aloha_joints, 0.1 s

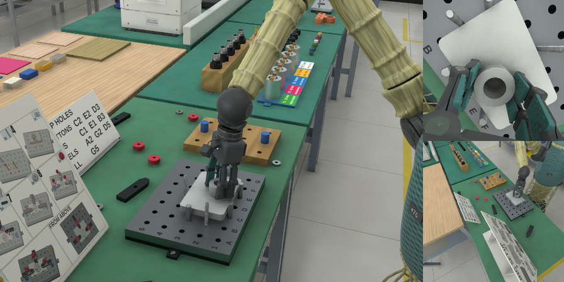R joints 148 27 28 119 -55 -47 -145, 657 -170 92, 12 1 -99, 30 -95 3, 49. Torso joints 583. Base. Camera 842 889 815, -13 -87 -48, -99 13 3
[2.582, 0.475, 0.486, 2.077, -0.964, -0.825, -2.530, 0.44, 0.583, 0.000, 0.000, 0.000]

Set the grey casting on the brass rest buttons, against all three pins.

[2.586, 0.475, 0.488, 2.077, -0.964, -0.828, -2.531, 0.35, 0.583, 0.000, 0.000, 0.000]
